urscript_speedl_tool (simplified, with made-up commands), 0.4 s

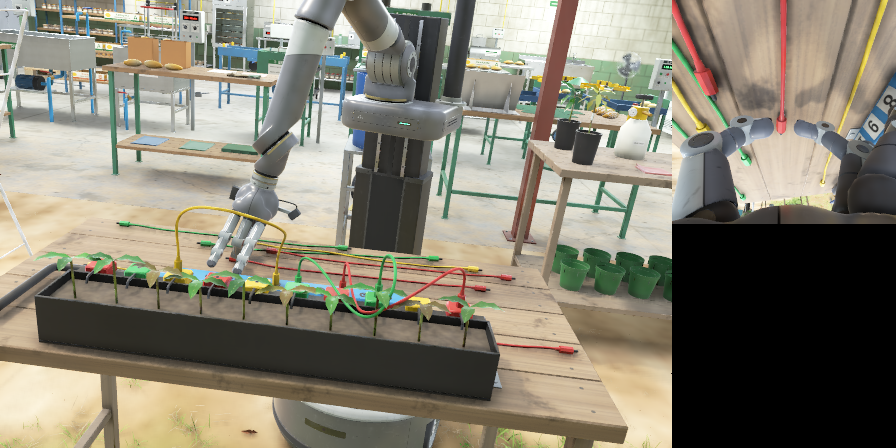R -177 549 1252, -24 97 -6, -17 -11 -98, 24, tips 0 -25 157, 30 128 154, 0 23 160, -30 119 162. Base. Camera 572, 3 34 94, 100 -9 0

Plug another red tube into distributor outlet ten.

speedl(in_tool([0.008, -0.003, 0.036, 0.00, 0.00, 0.00]), a=5)
rq_move(214)
set_thumb([0.000, 0.000, 0.000])
set_index([0.000, -0.003, 0.005])
set_middle([0.000, 0.000, 0.000])
set_ring([0.000, 0.000, 0.000])
set_base([0.000, 0.000, -0.003])
